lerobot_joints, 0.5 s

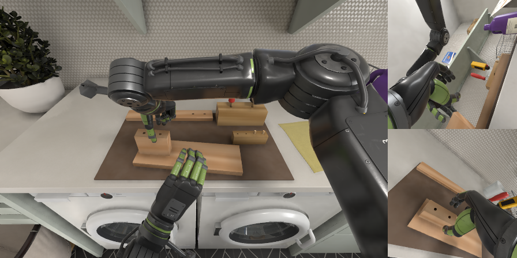R joints 110 -2 -94 88 74 -91 98, 466 107 120, 0 0 -100, 99 -13 0, 59, tips 15 10 125, 24 83 125, 7 84 125, -10 40 66, -22 39 60. L joints -20 8 -35 139 -36 -2 -12, 359 5 102, 99 -14 -4, 5 60 -80, 38, tips 15 -20 124, 21 -73 125, 4 -73 125, -12 -74 122, -28 -76 109. Torso joints 459. Base. Head 0 41. Camera 106 1 437, 75 0 -66, 0 -100 0
{"right_j1.pos": 110.4, "right_j2.pos": -2.2, "right_j3.pos": -93.7, "right_j4.pos": 88.4, "right_j5.pos": 73.7, "right_j6.pos": -91.2, "right_j7.pos": 97.6, "right_grip.pos": 61, "right_thumb_x.pos": 14.9, "right_thumb_y.pos": 9.8, "right_thumb_z.pos": 124.5, "right_index_x.pos": 24.2, "right_index_y.pos": 83.2, "right_index_z.pos": 125.3, "right_middle_x.pos": 6.7, "right_middle_y.pos": 83.8, "right_middle_z.pos": 125.4, "right_ring_x.pos": -9.8, "right_ring_y.pos": 40.0, "right_ring_z.pos": 66.1, "right_little_x.pos": -21.5, "right_little_y.pos": 39.4, "right_little_z.pos": 59.7, "left_j1.pos": -20.0, "left_j2.pos": 7.9, "left_j3.pos": -34.8, "left_j4.pos": 139.0, "left_j5.pos": -35.7, "left_j6.pos": -1.6, "left_j7.pos": -12.3, "left_grip.pos": 39, "left_thumb_x.pos": 15.0, "left_thumb_y.pos": -20.4, "left_thumb_z.pos": 124.0, "left_index_x.pos": 20.8, "left_index_y.pos": -73.1, "left_index_z.pos": 125.3, "left_middle_x.pos": 4.3, "left_middle_y.pos": -73.1, "left_middle_z.pos": 125.3, "left_ring_x.pos": -12.4, "left_ring_y.pos": -73.7, "left_ring_z.pos": 121.8, "left_little_x.pos": -27.7, "left_little_y.pos": -75.6, "left_little_z.pos": 109.4, "t1.pos": 458.5, "forward.pos": 0.0, "left.pos": 0.0, "turn_left.pos": 0.0, "pan.pos": -0.1, "tilt.pos": 41.2}

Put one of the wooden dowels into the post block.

{"right_j1.pos": 111.3, "right_j2.pos": -2.3, "right_j3.pos": -91.1, "right_j4.pos": 87.0, "right_j5.pos": 74.5, "right_j6.pos": -93.3, "right_j7.pos": 95.5, "right_grip.pos": 61, "right_thumb_x.pos": 15.0, "right_thumb_y.pos": 9.2, "right_thumb_z.pos": 124.4, "right_index_x.pos": 24.2, "right_index_y.pos": 83.2, "right_index_z.pos": 125.3, "right_middle_x.pos": 6.7, "right_middle_y.pos": 83.9, "right_middle_z.pos": 125.4, "right_ring_x.pos": -9.8, "right_ring_y.pos": 40.0, "right_ring_z.pos": 66.3, "right_little_x.pos": -21.3, "right_little_y.pos": 39.5, "right_little_z.pos": 59.7, "left_j1.pos": -20.1, "left_j2.pos": 7.9, "left_j3.pos": -34.7, "left_j4.pos": 139.0, "left_j5.pos": -35.8, "left_j6.pos": -1.4, "left_j7.pos": -12.3, "left_grip.pos": 39, "left_thumb_x.pos": 14.7, "left_thumb_y.pos": -19.7, "left_thumb_z.pos": 124.0, "left_index_x.pos": 20.7, "left_index_y.pos": -73.3, "left_index_z.pos": 126.0, "left_middle_x.pos": 4.3, "left_middle_y.pos": -73.3, "left_middle_z.pos": 125.3, "left_ring_x.pos": -12.4, "left_ring_y.pos": -73.9, "left_ring_z.pos": 121.9, "left_little_x.pos": -27.7, "left_little_y.pos": -75.3, "left_little_z.pos": 109.3, "t1.pos": 459.0, "forward.pos": -0.1, "left.pos": 0.0, "turn_left.pos": 0.0, "pan.pos": -0.2, "tilt.pos": 41.2}
